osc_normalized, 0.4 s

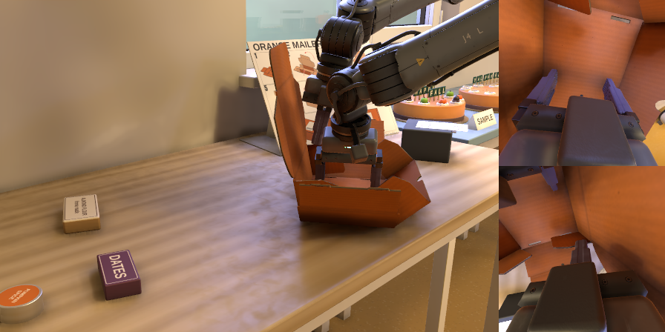R 409 -92 868, 19 -2 -98, 98 -8 19, 0. L 350 23 798, -2 -25 -97, -100 6 0, 89. Base. Camera 404 945 1133, 14 -94 -30, -99 -14 0

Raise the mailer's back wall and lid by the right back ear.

[-0.146, 0.018, -0.045, -0.017, -0.099, 0.002, 0.99, 0.000, 0.000, 0.000, 0.000, 0.000, 0.000, -0.90, 0.000, 0.000, 0.000]
